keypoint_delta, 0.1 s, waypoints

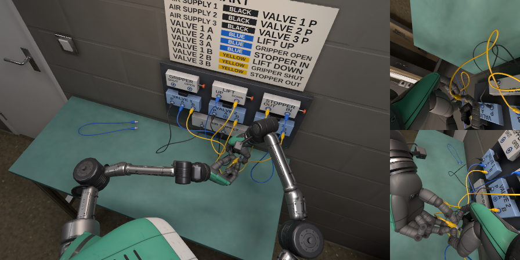R 153 878 507, 11 95 -31, -64 30 71, 1, tips 19 35 106, 20 57 107, 7 45 63, -10 43 56, -22 41 51. L 134 864 494, 74 2 67, -38 -81 45, 14, tips 16 -33 125, 24 -63 125, 7 -62 125, -10 -40 66, -21 -39 60. Base. Camera 1104, -1 80 59, 100 1 0

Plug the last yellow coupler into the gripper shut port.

R500500499497502505503499499t500508496i501492496m500499500r500499501l500500500 L500500500504507496497491505t500493500i500505501m500502500r500500499l500500500 B500499500
